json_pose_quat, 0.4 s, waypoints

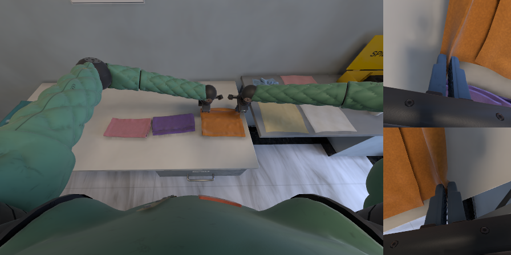R 749 -308 871, 31 1 -95, 95 0 31, 4. L 752 -87 871, 31 2 -95, -95 1 -31, 5. Base. Head 0 56. Camera 137 -4 1578, 55 0 -84, 0 -100 0
{"right": {"position": [0.749, -0.308, 0.871], "rotation": [0.105, 0.699, 0.698, 0.115], "gripper": 0.004}, "left": {"position": [0.752, -0.087, 0.871], "rotation": [0.120, -0.696, 0.700, -0.104], "gripper": 0.005}, "base": [0.000, 0.000, 0.000], "head": [-0.001, 0.979]}

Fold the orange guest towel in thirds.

{"right": {"position": [0.703, -0.311, 0.878], "rotation": [0.197, 0.677, 0.674, 0.222], "gripper": 0.000}, "left": {"position": [0.706, -0.090, 0.879], "rotation": [0.226, -0.673, 0.677, -0.192], "gripper": 0.007}, "base": [0.000, 0.000, 0.001], "head": [0.000, 0.978]}
